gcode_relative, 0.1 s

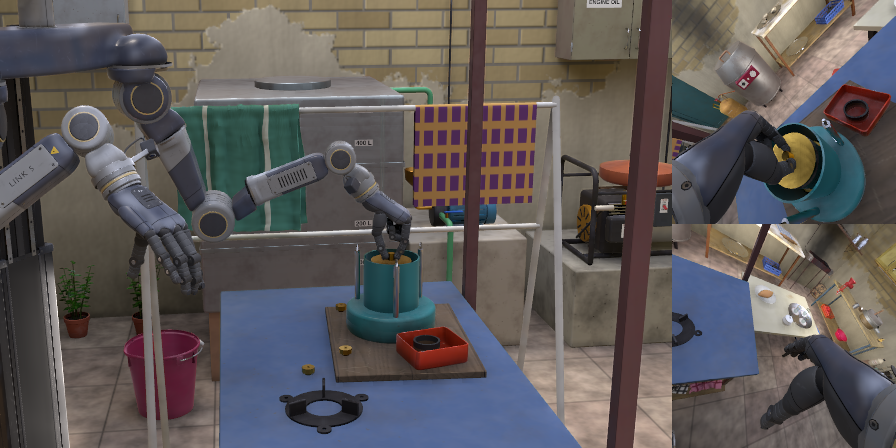R 463 -204 331, 0 0 -100, 100 0 0, 96, tips 15 -12 123, 21 106 124, 4 106 125, -13 107 122, -28 104 102. L 509 496 186, 0 0 -100, -90 -43 0, 4, tips 16 -31 124, 16 -56 125, 6 -45 65, -10 -42 58, -21 -41 53. Base. Camera 1268 -1162 735, -46 85 -26, 88 48 -1

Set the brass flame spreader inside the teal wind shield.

T2 G91 G1 X0.0 Y0.0 Z0.0 A0.0 B0.0 C0.0 S0.0
T2 M100 (thumb) -0.5 1.4 0.2
T2 M100 (index) 0.0 -1.7 0.6
